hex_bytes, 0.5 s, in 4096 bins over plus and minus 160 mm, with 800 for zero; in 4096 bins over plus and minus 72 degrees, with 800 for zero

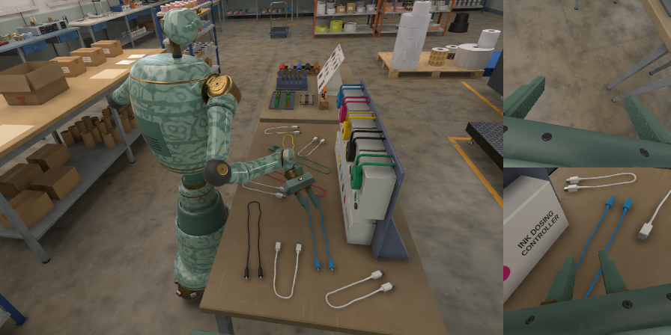R 181 737 762, 41 58 -70, -86 -1 -51, 32. L -414 637 1673, 42 75 51, 77 0 -64, 110. Base. Camera 1674, -3 58 81, 100 5 0

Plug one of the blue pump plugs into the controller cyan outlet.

B87B42C5261F71999BB4A800800800800800800000800800800
